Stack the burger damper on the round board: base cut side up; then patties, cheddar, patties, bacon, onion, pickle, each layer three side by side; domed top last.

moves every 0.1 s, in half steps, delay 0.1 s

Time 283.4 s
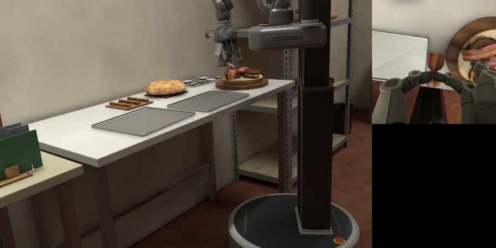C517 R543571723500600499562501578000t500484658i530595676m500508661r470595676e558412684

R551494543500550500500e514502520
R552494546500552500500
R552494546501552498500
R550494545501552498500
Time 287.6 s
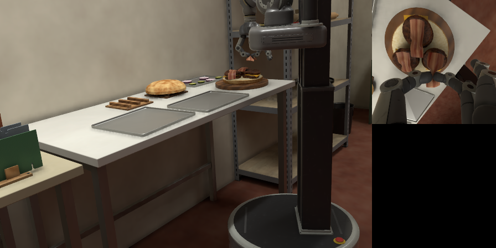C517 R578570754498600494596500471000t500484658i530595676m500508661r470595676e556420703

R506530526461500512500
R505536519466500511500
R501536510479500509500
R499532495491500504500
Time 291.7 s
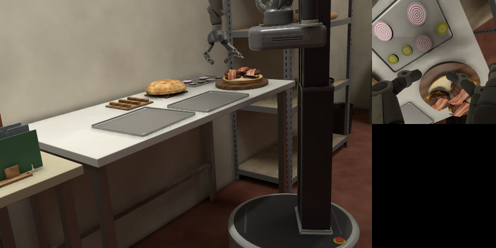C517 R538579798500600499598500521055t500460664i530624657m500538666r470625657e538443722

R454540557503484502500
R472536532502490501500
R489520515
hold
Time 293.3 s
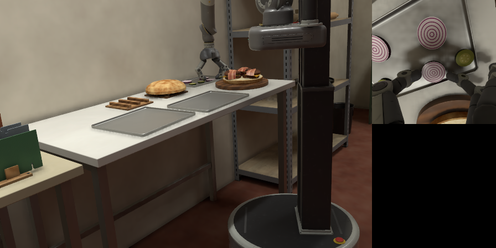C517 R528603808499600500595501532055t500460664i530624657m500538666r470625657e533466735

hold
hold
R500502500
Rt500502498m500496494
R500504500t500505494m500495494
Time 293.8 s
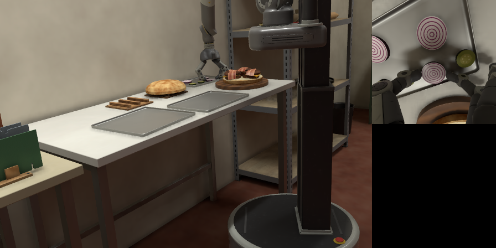C517 R528603808499600500595501532055t500460664i530624657m500538666r470625657e533467735

R503508499
R503508499
R500506500t500500501
Rt500500503i500497503m500496499r500496503
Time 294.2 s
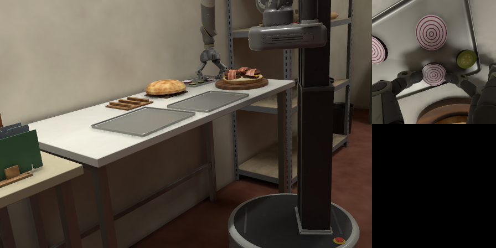C517 R528604808499600500595501531047t500464657i530624657m500534660r470625657e533467735

Rt500502502i500493506m500494498r500493506
Ri500493506m500494499r500493506
R501504498t500503499i500492506m500494499r500492506
Ri500492506r500492506
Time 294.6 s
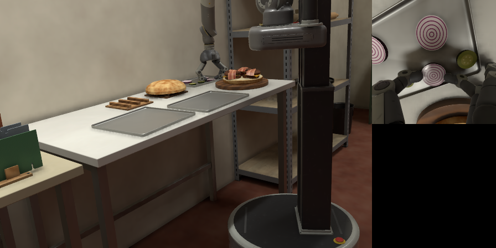C517 R528604808499600500595501531045t500463660i530618662m500532659r470618662e533468736

Ri500492506r500492506
Ri500492505r500492505
R498502499t500502499i500492505m500497500r500492505
Ri500494504
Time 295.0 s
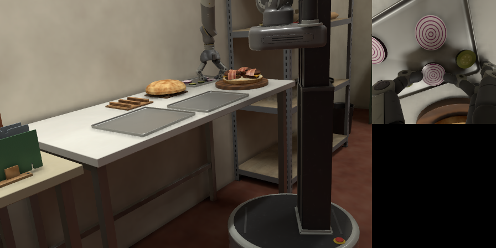C517 R529604808499600501595500531044t500464659i530611667m500531659r470611667e533468735

R497502498i500494503
R497500498i500497502r500497502
R497500498t500501499i500499501m500498500r500499501
R497498498i500501500r500501499
Ri500501499r500501499
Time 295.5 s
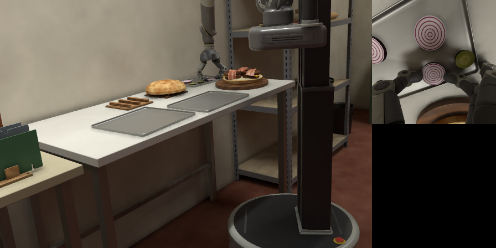C517 R528604808500600500595500531045t500463659i530610668m500531660r470610668e533468735

R500498500499500502500i500501499r500502499
R502496501i500502499r500503498
R500496500i500502499
R501496498i500501499
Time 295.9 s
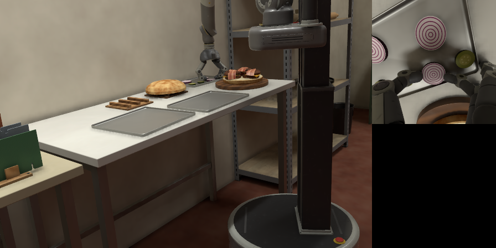C517 R528603808499600500595501532045t500463659i530612667m500532660r470612667e533467735

R500494500i500502498r500501499
R500492500i500501499m500498499r500501499
R500490500t500501499i500501499r500502499
R500484500i500501499
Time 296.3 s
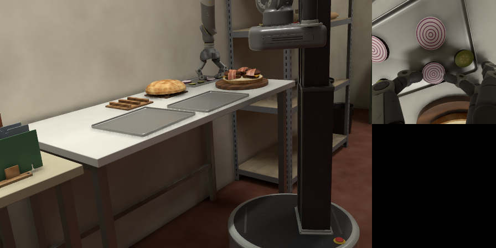C517 R528602808499600500595501531045t500463659i530614665m500531660r470613666e533466735

R500478500
R500476500i500502499r500501499
R500478500
R500486500
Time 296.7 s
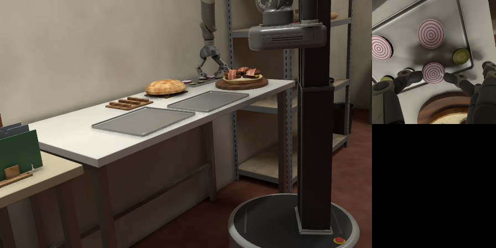C517 R528598808499600500595501531045t500463658i530615664m500531660r470615665e534463734

hold
hold
hold
R508484493500498500500
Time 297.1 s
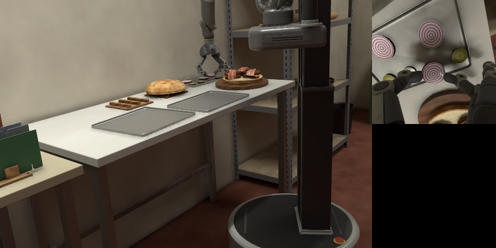C517 R528596808499600500595501531045t500463658i530616664m500531660r470616664e534462733

R520468486500496500500
R538450474500494500500r500501500
R554442462498492499500i500500499
R565448454498488499500
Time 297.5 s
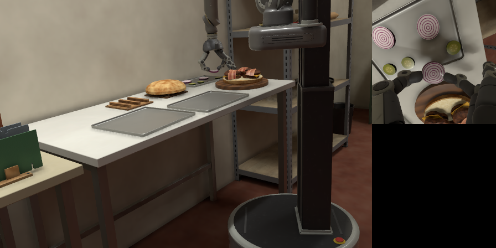C517 R534588803499600500594501535044t500463658i530616664m500531660r470618663e536455730

R573458449498488499500r500502498
R576464447498488499500
R577468445498486499500i500501500
R578468444498486499500
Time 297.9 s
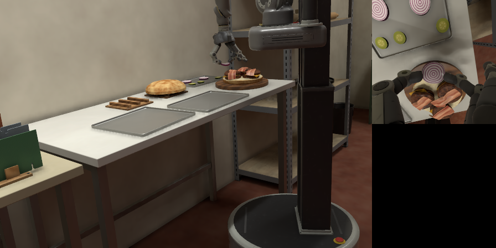C517 R550579792499600500590501544044t500463658i530616663m500531660r470616664e545440724

R577468445498488499500
R573470449499488497500
R564474456499488497500
R546490469498492499500
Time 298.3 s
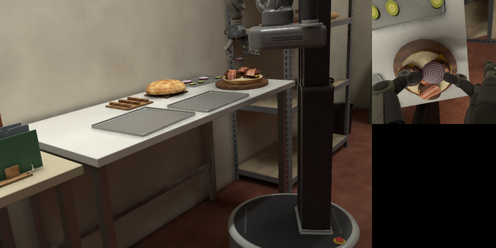C517 R567572780500600500585500553044t500463658i530617663m500531660r470615665e555429718

R529504482498496499500
R512506491
hold
hold
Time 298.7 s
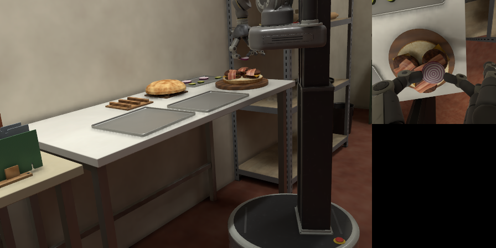C517 R572572777500600500583500555044t500463658i530617663m500531660r470615665e560426716

hold
R501518503
R501536503
R500546504
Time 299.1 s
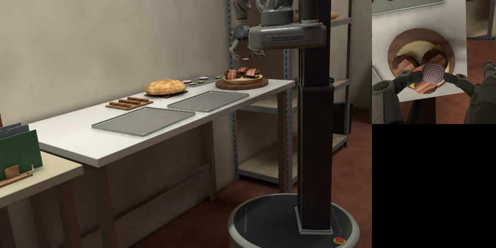C517 R572575777500600499583500555044t500463658i530617663m500531660r470615665e559427718

R500544504
R502534501
R501524498
R501512498
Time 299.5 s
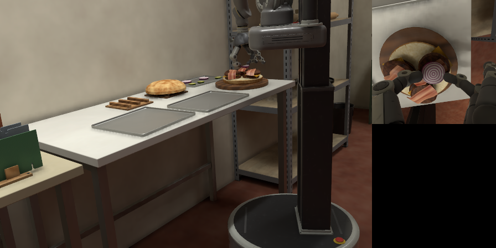C517 R572584777500600499583500555044t500463658i530617663m500531660r470615665e558432724

Rr500505496
Rt500500501i500502498m500500501
R500498500t500499503i500505496m500504503r500505496
R500496500t500498503i500507494m500506504r500505496
